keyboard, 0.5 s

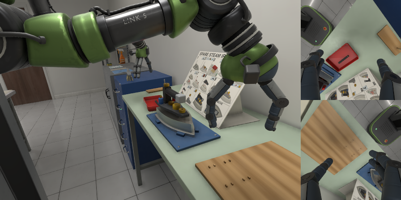R 174 171 298, 0 100 0, -94 0 34, 89, tips 0 -54 146, 12 52 148, -12 52 148. L -49 169 920, 0 100 0, 52 -1 85, 126, tips 0 74 146, 12 -73 147, -12 -73 147. Base. Camera 344, -3 35 94, 100 8 0

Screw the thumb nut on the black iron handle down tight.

R> z38 thumb 0 -11 0 index 0 10 0 middle 0 10 0
